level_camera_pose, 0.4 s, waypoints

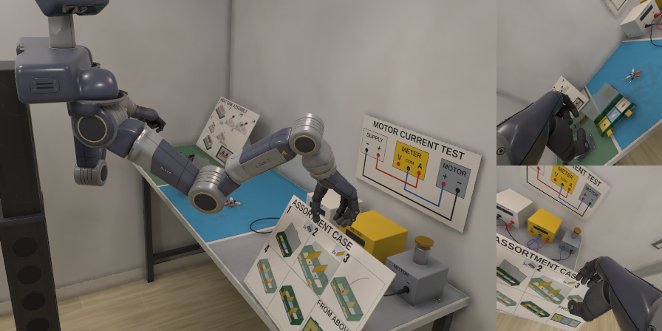R 207 483 924, -13 99 4, 94 11 32, 40, tips 15 19 124, 21 75 125, 4 74 125, -12 75 122, -28 77 109. L -354 549 1699, 14 94 31, -89 26 -38, 12, tips 17 -28 106, 17 -66 108, 6 -43 74, -10 -41 66, -22 -39 59. Base. Camera 811, 2 36 93, 100 -4 0
R552621481487599504594511532040t500500500i500500500m500500500r500500500l500500500 L411637675514594531411526462012t500500500i500500500m500500500r500500500l500500500 B500500500

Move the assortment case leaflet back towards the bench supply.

R563625499475596488578527556040m500499500r500501500 L411637675514594531411526462013t500501501i500499500l500499499
